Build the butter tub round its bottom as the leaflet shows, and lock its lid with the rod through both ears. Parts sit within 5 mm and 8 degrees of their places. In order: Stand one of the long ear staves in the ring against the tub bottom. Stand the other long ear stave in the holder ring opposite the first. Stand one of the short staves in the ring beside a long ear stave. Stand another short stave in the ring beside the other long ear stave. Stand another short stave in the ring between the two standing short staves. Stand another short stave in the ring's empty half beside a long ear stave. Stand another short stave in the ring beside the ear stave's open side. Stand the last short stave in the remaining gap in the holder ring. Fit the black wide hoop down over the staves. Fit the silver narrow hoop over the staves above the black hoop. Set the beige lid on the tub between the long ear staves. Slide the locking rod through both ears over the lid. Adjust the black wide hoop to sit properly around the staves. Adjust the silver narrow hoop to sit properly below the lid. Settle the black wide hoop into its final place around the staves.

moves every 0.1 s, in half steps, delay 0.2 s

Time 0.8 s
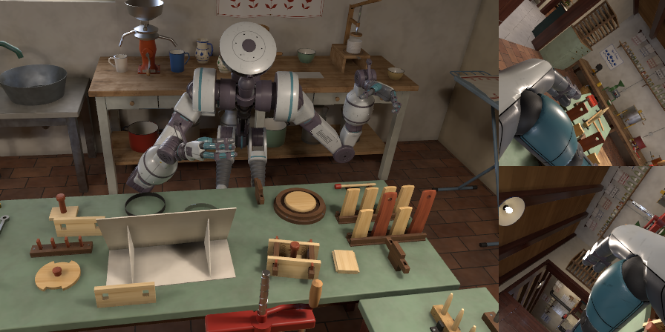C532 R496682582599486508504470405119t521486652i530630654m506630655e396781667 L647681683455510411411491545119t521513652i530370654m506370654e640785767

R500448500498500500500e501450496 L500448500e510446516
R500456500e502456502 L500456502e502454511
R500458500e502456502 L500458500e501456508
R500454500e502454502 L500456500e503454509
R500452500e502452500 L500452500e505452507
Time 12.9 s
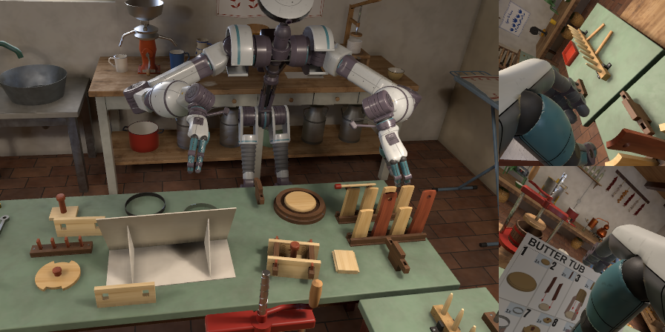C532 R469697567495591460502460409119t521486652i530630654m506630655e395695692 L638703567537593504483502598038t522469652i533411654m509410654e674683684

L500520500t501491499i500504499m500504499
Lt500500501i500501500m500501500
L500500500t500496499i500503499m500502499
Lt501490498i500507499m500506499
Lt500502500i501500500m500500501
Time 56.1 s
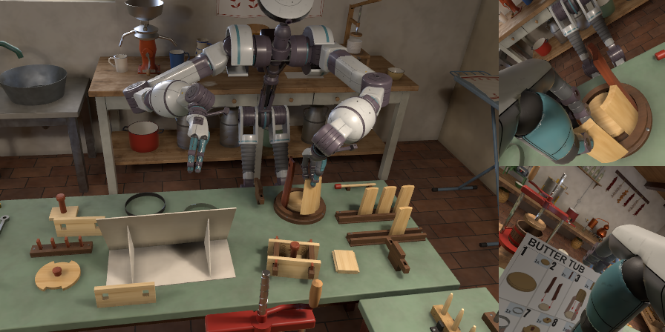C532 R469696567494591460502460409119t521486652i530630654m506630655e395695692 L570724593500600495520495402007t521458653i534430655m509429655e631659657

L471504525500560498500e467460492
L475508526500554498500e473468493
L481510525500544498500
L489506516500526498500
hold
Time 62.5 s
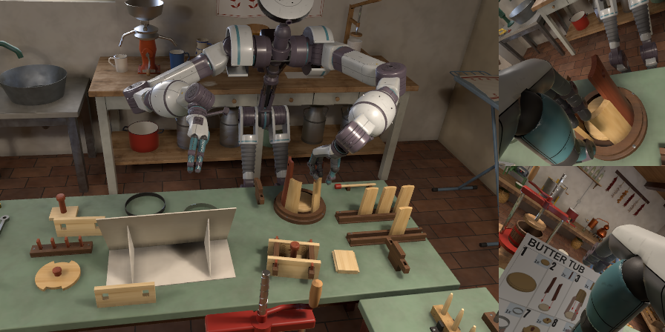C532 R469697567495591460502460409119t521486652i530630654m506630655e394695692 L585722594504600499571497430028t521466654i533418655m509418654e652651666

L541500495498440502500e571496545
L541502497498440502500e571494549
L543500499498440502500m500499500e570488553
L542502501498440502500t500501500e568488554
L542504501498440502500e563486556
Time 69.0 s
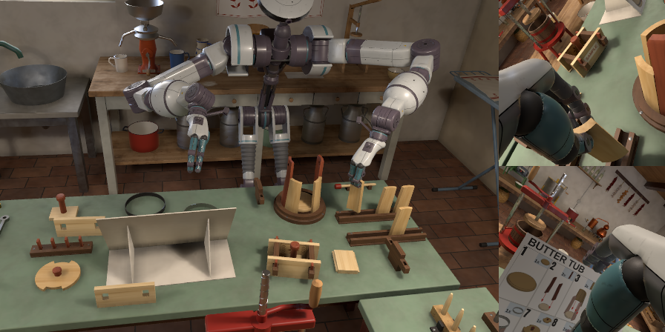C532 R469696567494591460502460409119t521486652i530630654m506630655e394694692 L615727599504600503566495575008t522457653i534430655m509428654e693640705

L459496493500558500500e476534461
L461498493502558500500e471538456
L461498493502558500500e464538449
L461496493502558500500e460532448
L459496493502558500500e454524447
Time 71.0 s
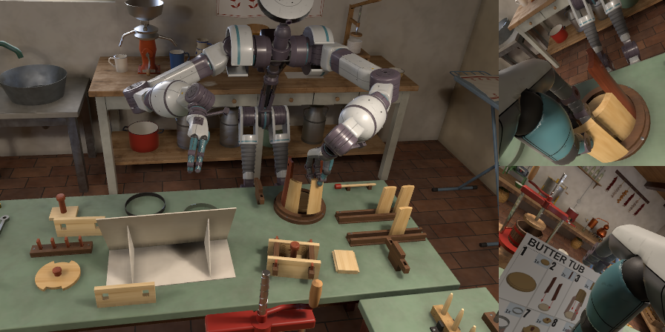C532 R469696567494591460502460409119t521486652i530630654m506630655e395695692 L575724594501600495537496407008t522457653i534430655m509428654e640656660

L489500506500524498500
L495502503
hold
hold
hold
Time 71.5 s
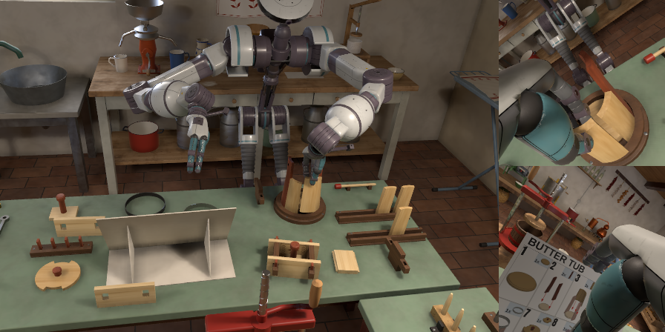C532 R469697567495591460502460409119t521486652i530630654m506630655e395695692 L572725595501600496518496402008t522457653i534430655m509428654e635655658

L500502502
L499506504500498500500
L499508508
L499510508502498498500
L499510508
L497510508502498498500
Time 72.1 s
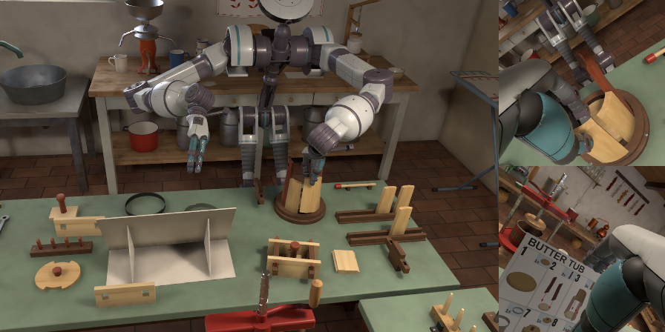C532 R469697567495591460502460409119t521486652i530630654m506630655e394695692 L572726597501600496519495402008t522457653i534430655m509428654e636656659

L497508508
L497508508
L499510508502498500500
L499508508
L499506508
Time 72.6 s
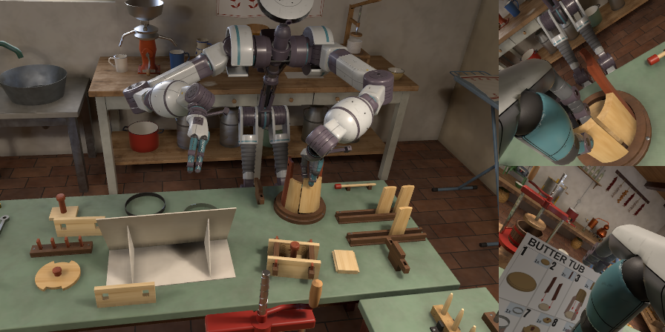C532 R469697567495591460502460409119t521486652i530630654m506630655e394695692 L571728598502600497520496402008t522457653i534430655m509428654e636657659

L498504510
L498506512
L498506510
L497508506
L500510500
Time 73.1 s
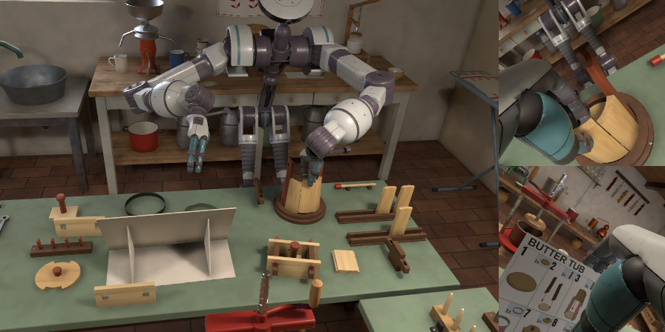C532 R469697567495591460502460409119t521486652i530630654m506630655e394695692 L571730601502600498521497402008t522457653i534430655m509428654e638658659

L500512498e496500499
L501512496
L501510496
L501514496
L500512498
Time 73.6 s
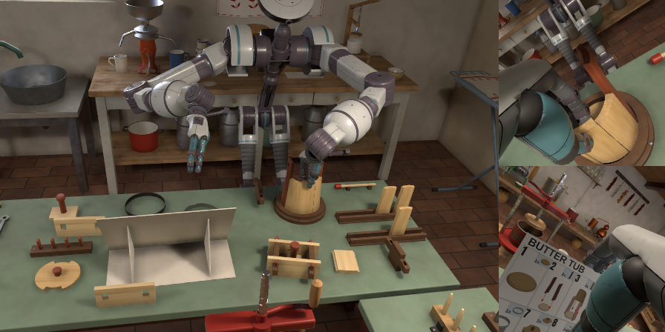C532 R469696567495591460502460409119t521486652i530630654m506630655e394695692 L571732601502600498521497402008t522457653i534430655m509428654e637659659

L500512498
L500512500
L500500500
hold
hold
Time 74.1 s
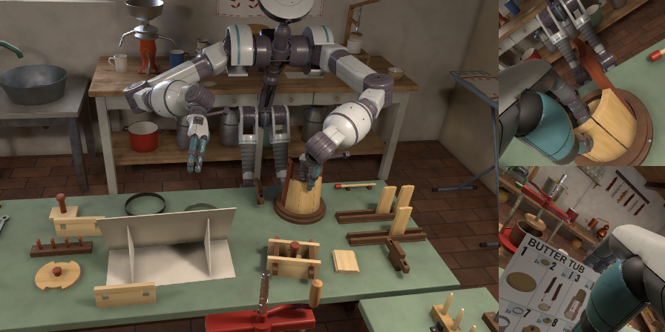C532 R469696567495591460502460409119t521486652i530630654m506630655e394695692 L571734600502600498521497402007t522457653i534430655m509428654e637660659

hold
hold
hold
Lt501486496i498509497m500506498
Lt500497499i500502499m500502499
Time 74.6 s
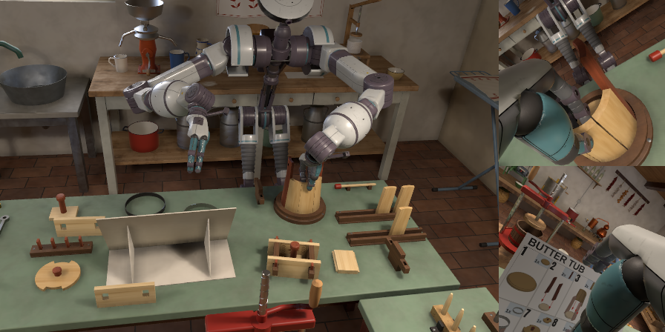C532 R469697567495591460502460409119t521486652i530630654m506630655e394695692 L571734600502600498521497402008t522457653i534430655m509428654e637661659

Lt500501500i500499500m500499500
hold
Lt500500499i500499500m500499500
Lt500501500i500499500m500499500
Lt500503500i500496500m500496500
Lt500508500i500489499m500492499
Li500490500m500493500
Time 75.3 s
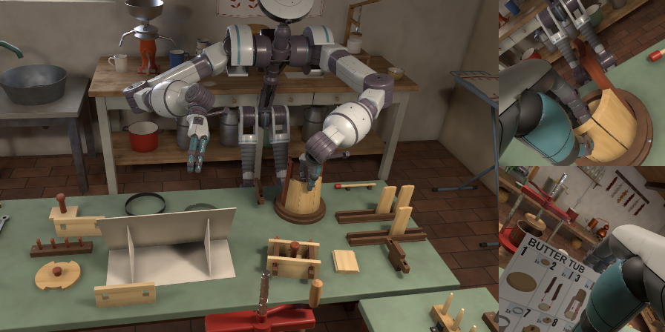C532 R469697567495591460502460409119t521486652i530630654m506630655e394695692 L571734600502600498521497402014t521460653i534428655m509425654e637661659

Lt500503500i500494500m500496500
L500492500
L500468500
L505450497500494500500
L516450489498476502500e527476511
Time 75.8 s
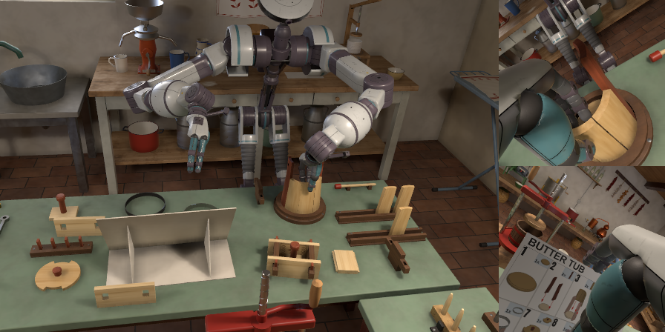C532 R469697567495591460502460409119t521486652i530630654m506630655e394695692 L571733600502600498521497402027t521466653i534419655m509419654e637660659

L530466481499456504500e543482520
L545474477497444508500
L550480478497440508500
L557484486497438508500e586500543
L557486490495438507500t500501500i500499500m500499500e589496550
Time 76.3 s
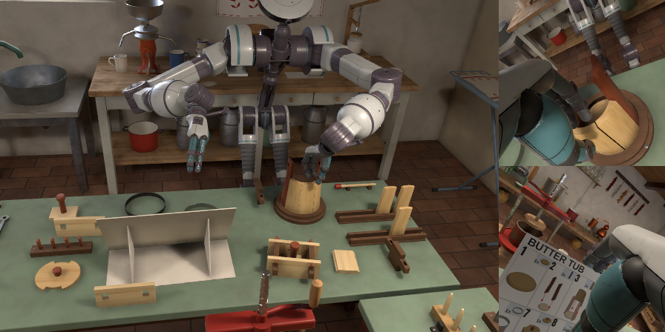C532 R469697567495591460502460409119t521486652i530630654m506630655e394695692 L577723597501600496549496413026t521466653i534419655m509419654e645656662

L558488494493438507500e594494557
L558492496493438507500e591496561
L561498500493438505500e590498566
L561498500493438505500i500499500m500499500e585494570
L560498504493440505500e583494573
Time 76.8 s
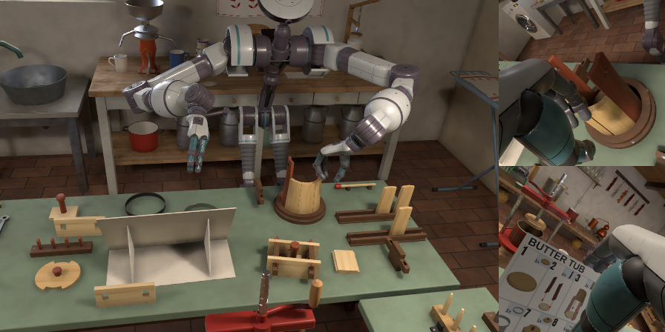C532 R469697567495591460502460409119t521486652i530630654m506630655e394695692 L590721594500600492587496450028t521466653i534418655m509418654e666655674

L558502506491440505500t500501500e576488574
L557502508491438503500
L557500508492438501500m500499500
L557508512492440501500
L555506510490440500500t500501500i500499500e549472567
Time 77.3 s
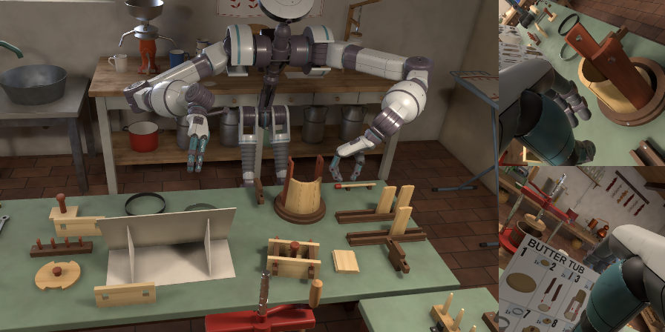C532 R469696567495591460502460409119t521486652i530630654m506630655e394694692 L606721595505599486600496507030t521467653i534417655m509417654e688651695

L553506511490438498500e542460564
L553504511492438499500i500499500m500499500e533458556
L553508513492440497500
L553506511492440497500t500501500i500499500
L553510513495440495500
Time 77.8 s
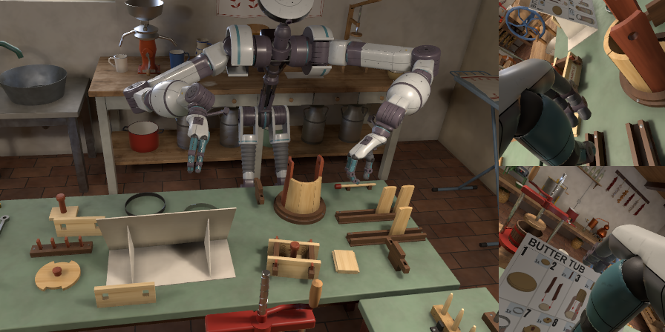C532 R469697567495591460502460409119t521486652i530630654m506630655e394695692 L619722598514598485585496553031t521468653i534416655m509416654e696645707

L553510511495440495500m500499500
L553510511495440493500t500501501
L553510511495438491500i500499500e505496509
L553508511497438491500e498492500
L553508509499438492500t501501500
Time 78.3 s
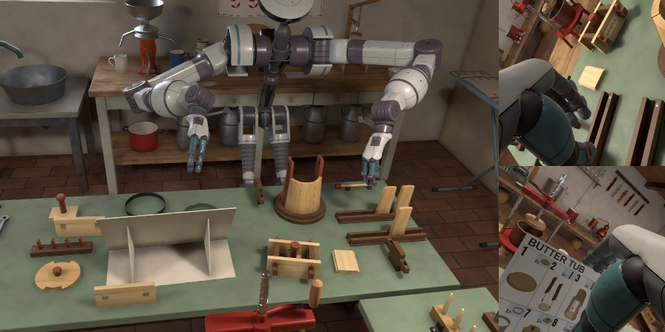C532 R469696567495591460502460409119t521486652i530630654m506630655e394695692 L634724601525596493542496591034t521469653i534415655m509415654e700640716

L556504508499440492500
L553512509500442490500
L548508506500448490500e486494477
L536504504501460492500
L520500501501478496500
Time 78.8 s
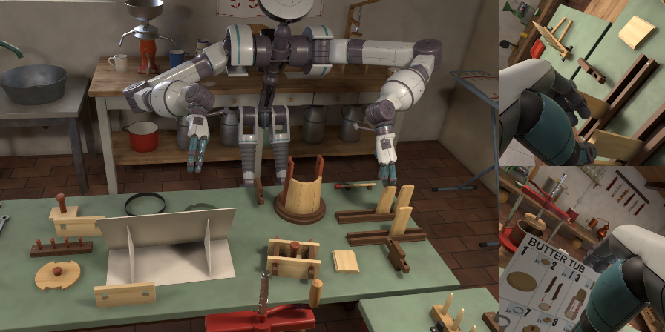C532 R469697567495591460502460409119t521486652i530630654m506630655e394694692 L647726604531595506493496600035t522470653i534414655m509414654e699640713

hold
L500500500500498498500
hold
hold
L500514498t500499500i500501500
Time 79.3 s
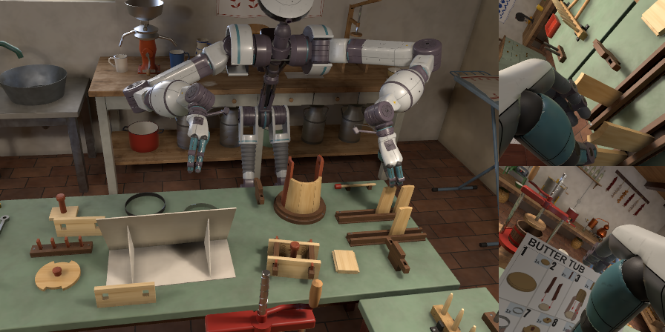C532 R469696567495591460502460409119t521486652i530630654m506630655e394694692 L650726605532594510482496598035t522470653i534414655m509414654e698639712

L498528498t500497500i500502500m500501500
L498540498t501490498i499505499m500504499
L500542498t500497500i500503500m500503500
L500542500t500498500m500501500
L500536500t500495499i500503499m500502499e497512491
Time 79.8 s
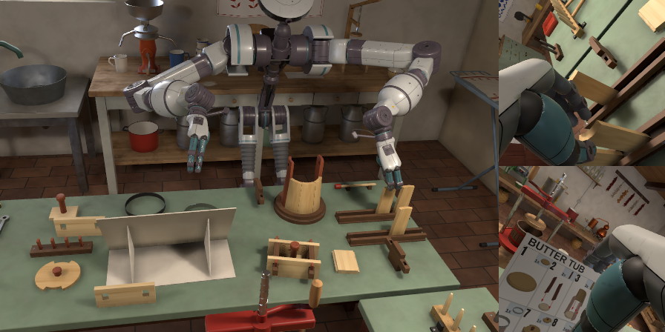C532 R469697567495591460502460409119t521486652i530630654m506630655e394694692 L650733604532594510482495598026t522464652i533418654m509417654e697643710

L500520500t499500500i500502500m500502500e497504493
L502508500t499497500i500504500m500504500
Lm500503501
Lt500498501i500504501m500504501
Lt500497500i500505500m500504500
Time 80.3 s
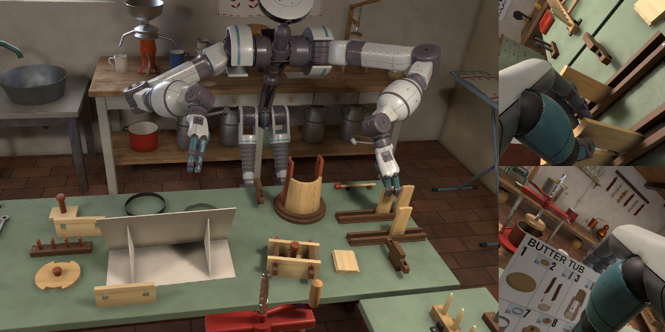C532 R469696567495591460502460409119t521486652i530630654m506630655e394695692 L650738604532594510482496598021t521462653i534422654m509421654e697644709

Lt500496500i500505500m500505500
Lt500495500i500507500m500505500
Lm500505500
Lt500501500i500501500m500505500
Lt500496499i499504499m500502499
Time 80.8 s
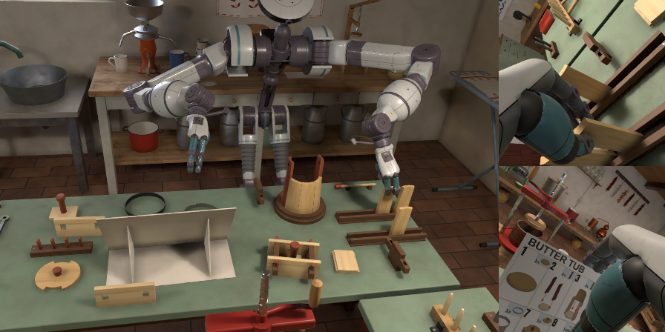C532 R469697567495591460502460409119t521486652i530630654m506630655e394695692 L650738604532594510482496598011t521459654i534428656m509427655e697644709

Lt501486495i499508497m500505497
Lt502477493i498512496m499507496
Lt503475491i498512495m499509495
Lm499510496
hold
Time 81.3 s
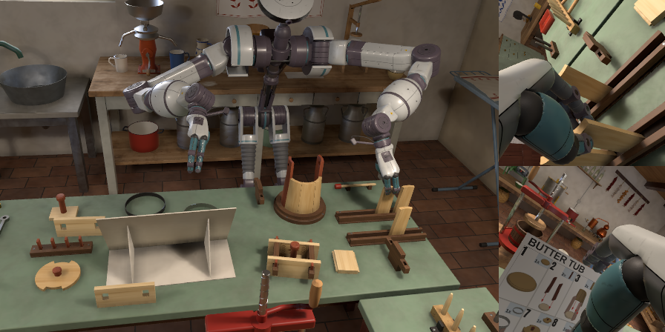C532 R469697567495591460502460409119t521486652i530630654m506630655e394695692 L650738604532594510482496598008t521457653i534430655m509428654e697644709

Lt503477492
Lm499510495
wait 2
L500476500
L495452503
L472448523500504500500e504474513
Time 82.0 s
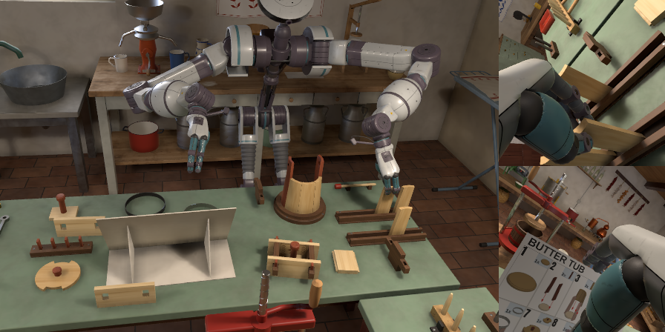C532 R469697567495591460502460409119t521486652i530630654m506630655e394695692 L650738604532594510482496598007t521457653i534430655m509428654e697644709

L443468547502512500500e502480511
L422484564502522498500e506488513
L413488568500528498500e506492513
L410494574500532500500e506494513
L408492573500532502500e504490511
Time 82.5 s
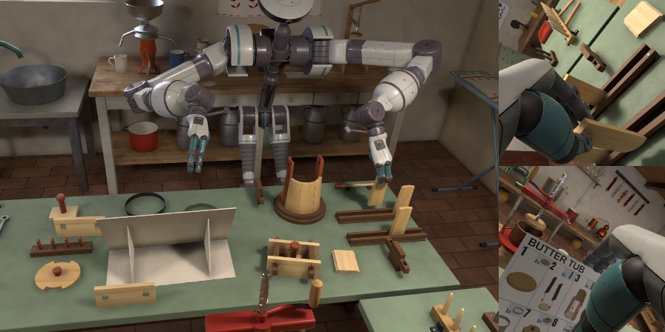C532 R469696567495591459502460409119t521486652i530630654m506630655e394695692 L638728613534594507492496600007t521457653i534430655m509428654e698640713

L408494573502534500500
L407492569502534500500
L405496567502534500500
L402496564502530502500e486494477
L399494557502522502500e467484456
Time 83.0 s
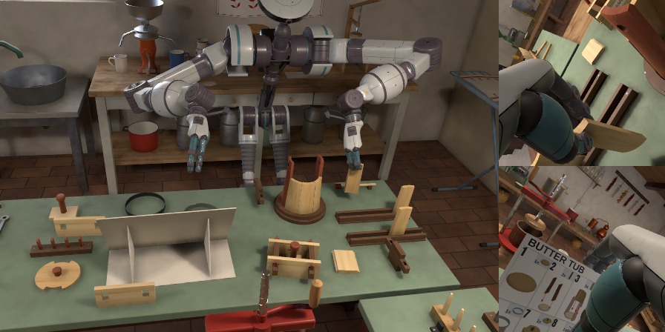C532 R469696567495591460502460409119t521486652i530630654m506630655e395695692 L618727629535594497518496598007t521457653i534430655m509428654e699639714

L394496550e455482433
L391494534502504500500e436484414
L387500517e422488401
L394494481e413484404
L406500455e412494412
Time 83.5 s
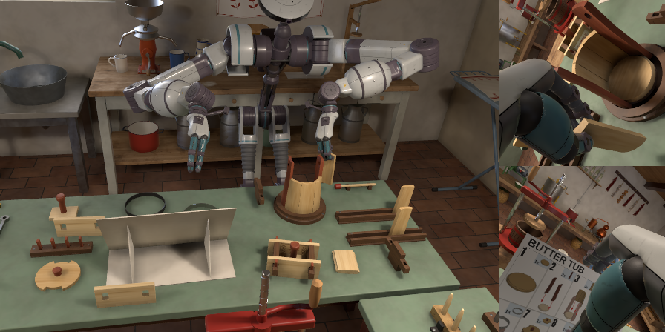C532 R469697567494591460502460408119t521486652i530630654m506630655e395694692 L590726643533594492534496594007t521457653i534430655m509428654e685635696

L436502436e434498438
L465512443e462506463
L490506462
hold
hold
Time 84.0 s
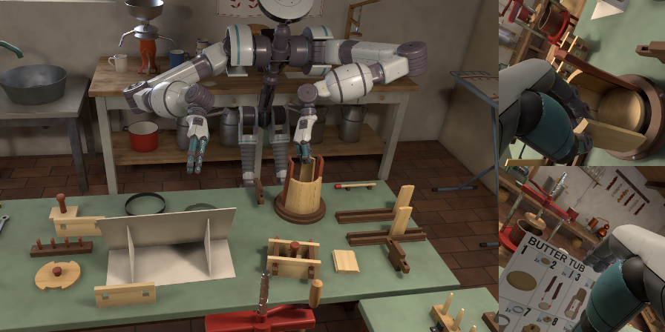C532 R469697567494591460502460408119t521486652i530630654m506630655e395695692 L573726633534594493534495594007t521457653i534430655m509428654e671634682

hold
hold
L500502498500502500500
L505504497500506500500
L507506495500510500500t504477492
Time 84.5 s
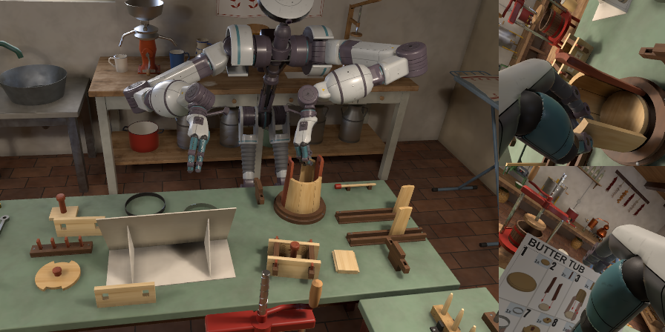C532 R469696567495591460502460409119t521486652i530630654m506630655e395695692 L573726631533594493534495594007t521457653i534430655m509428654e671635682

L509508495500512502500
L509508495500514502500
L509510495500512500500
L507508493500512500500
L505508493500512500500
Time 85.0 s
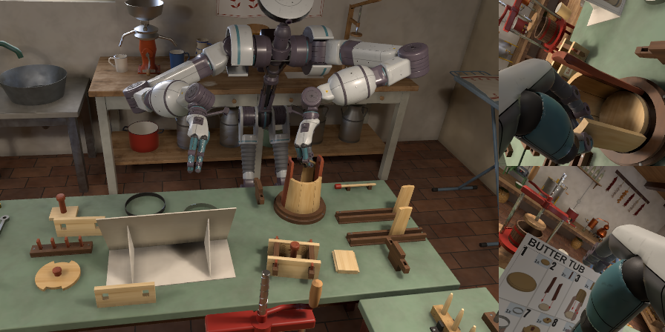C532 R469697567495591460502460409119t521486652i530630654m506630655e394695692 L574728630532594490543495590007t521457653i534430655m509428654e675637685

L505508495500512502500
L504510499
L504512499
L500512500e498500498
L500512500
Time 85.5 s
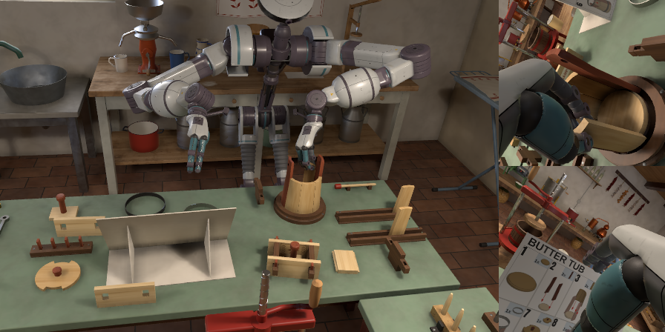C532 R469697567495591460502460409119t521486652i530630654m506630655e394695692 L576730628531594487550496587007t521457653i534430655m509428654e678638687

L502510500500504498500
L506510501498508498500
L508510503498510500500
L506512503
L502512500
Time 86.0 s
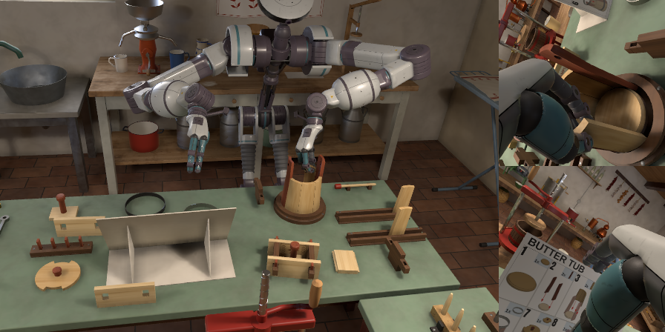C532 R469697567495591460502460409119t521486652i530630654m506630655e394695692 L576733628531594486552495585007t521457653i534430655m509428654e678639687

L500512498
L500500500
hold
hold
hold
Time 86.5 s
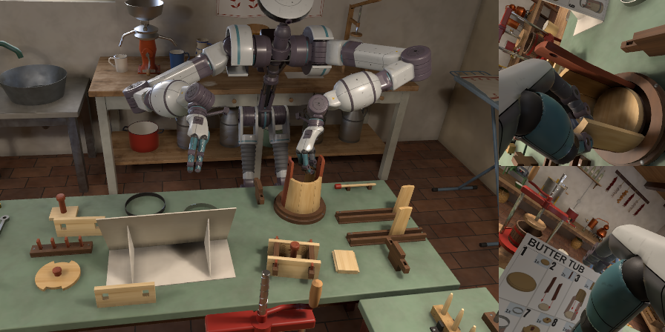C532 R469696567495591460502460409119t521486652i530630654m506630655e394695692 L576735629530594485554496584007t521457653i534430655m509428654e679640688

hold
hold
Lt504480493i498510496m499509496
Lt501492498i499504499m500504499
Lt500501500i500499500m500499500
hold
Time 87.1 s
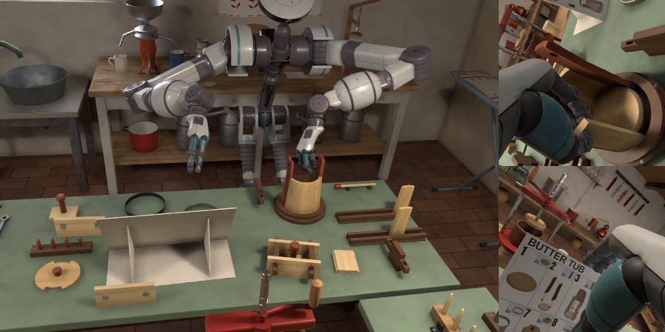C532 R469697567495591460502460409119t521486652i530630654m506630655e394695692 L577735629530594485554496584008t521457653i534430655m509428654e679640688

hold
Lt500500499i500499500m500499500
Lt500502500i500498500m500498500
Lt500506500i500492500m500493500
Lt500508500i500491500m500492500
Lt500505500m500494500
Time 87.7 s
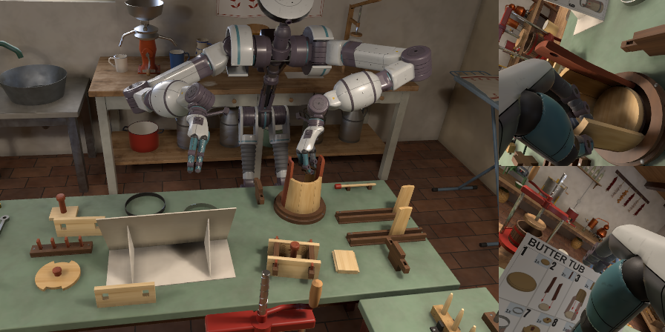C532 R469697567495591460502460409119t521486652i530630654m506630655e394695692 L577735629530594485554496584015t521461653i534426655m509425654e679640688

Li500497500
hold
L500498500t500499500
L500480500
L498454500
L496424497e502450514
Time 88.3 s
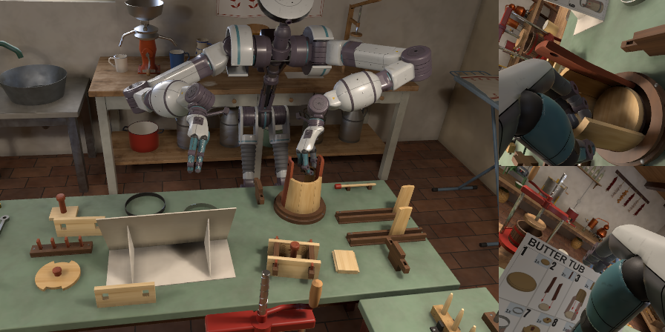C532 R469697567495591460502460409119t521486652i530630654m506630655e394695692 L577735629530594485554496584027t521466653i534419655m509419654e679640688

L497404495t500501500e497436518
L501394484e502434523
Re498494502 L511396471502498502500i500499500m500499500e505442527
L539418452508486512500e520468536
L568446437514472523500t500501500e535496543
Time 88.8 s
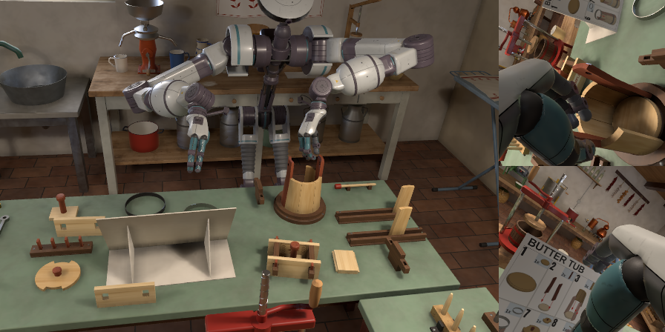C532 R469696567495591459502459409119t521486652i530630654m506630655e394694692 L577711626530594485554496584027t521466653i534419655m509418654e680626693

L590470426515462531500
L598490426514458535500i500499500m500499500
L601508432512458535500e547544543
L602516437510458536500e541542542
L602522439506458536500t501501500i500499500m500499500e539544541
